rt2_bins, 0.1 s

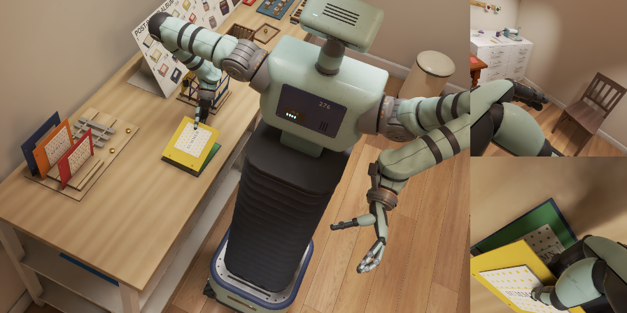R 5 -380 80, 97 18 -17, -20 13 -97, 1, tips 13 31 105, 20 44 106, 5 46 105. L 496 206 498, 68 -58 -44, -61 -78 9, 81, tips 13 10 103, 18 -89 104, 3 -89 105. Base. Camera 1059 99 1322, -62 -18 -76, -41 90 11

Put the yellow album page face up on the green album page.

0 128 128 127 128 131 128 255 128 128 128 128 128 128 128 128 128 128 128 128 128 128 128 0 128 128 128 128 128 128 128 128 128 128 128 128
